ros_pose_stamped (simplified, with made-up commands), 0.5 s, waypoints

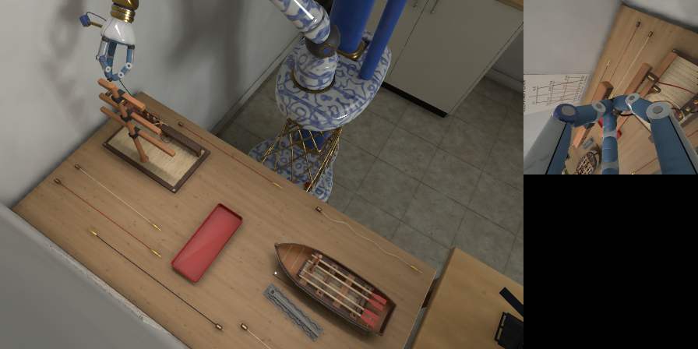R 570 -397 356, 70 13 -71, -72 10 -69, 4, tips 0 -5 144, 11 6 145, -11 5 145. Base. Camera 964 316 1152, -42 -22 -88, -55 83 6
pose: {position: {x: 0.5696, y: -0.3973, z: 0.3559}, orientation: {x: -0.638, y: 0.667, z: -0.212, w: 0.320}}
gripper: {position: 0.0040}
thumb: {thumb_x: 0.0000, thumb_y: -0.0048, thumb_z: 0.1435}
index: {index_x: 0.0114, index_y: 0.0059, index_z: 0.1452}
middle: {middle_x: -0.0113, middle_y: 0.0051, middle_z: 0.1454}
base: {forward: 0.0000, left: 0.0000, turn_left: 0.000}

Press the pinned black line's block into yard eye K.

pose: {position: {x: 0.5727, y: -0.3968, z: 0.3547}, orientation: {x: -0.640, y: 0.666, z: -0.213, w: 0.320}}
gripper: {position: 0.0039}
thumb: {thumb_x: 0.0000, thumb_y: -0.0048, thumb_z: 0.1436}
index: {index_x: -0.0114, index_y: 0.0005, index_z: 0.1314}
middle: {middle_x: 0.0130, middle_y: -0.0002, middle_z: 0.1306}
base: {forward: 0.0001, left: 0.0000, turn_left: 0.000}
